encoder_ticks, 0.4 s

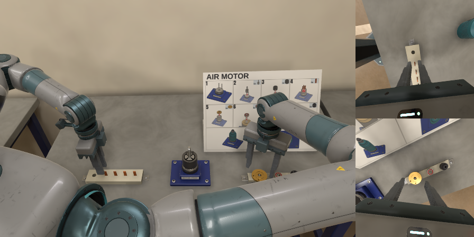R joints 107 66 -120 107 -87 74 -125, 543 -438 910, 0 0 -100, -27 -96 0, 70. L joints 89 28 -99 136 -97 84 34, 395 83 910, 0 0 -100, 96 28 0, 22. Torso joints 701. Base. Camera -98 -412 1654, 71 28 -65, 32 -94 -6
3270,2795,681,3270,1054,2894,629,70,3066,2370,926,3594,943,3004,2434,22,701,0,0,2048

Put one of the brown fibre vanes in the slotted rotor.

3270,2795,681,3270,1054,2894,629,70,3048,2368,914,3590,918,3001,2435,22,701,0,0,2048
